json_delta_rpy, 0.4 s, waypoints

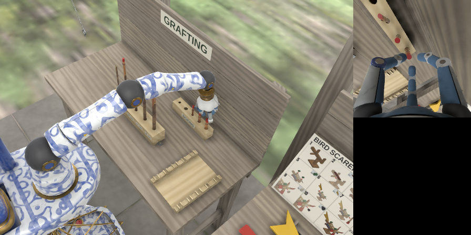R 745 -41 908, 20 -1 -98, 53 -84 12, 28, tips 0 -22 146, 19 11 147, -18 11 146. Base. Camera 37 -704 2067, 39 49 -78, 82 -58 4

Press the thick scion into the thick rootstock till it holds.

{"arm": {"position": {"x": -0.7, "y": 1.9, "z": -9.1}, "thumb": {"thumb_x": 0.0, "thumb_y": 0.6, "thumb_z": 0.0}, "index": {"index_x": -0.5, "index_y": 0.3, "index_z": 0.0}, "middle": {"middle_x": 0.1, "middle_y": 0.0, "middle_z": -0.1}}, "base": {"forward": -0.1, "left": 0.0, "turn_left": 0.0}}
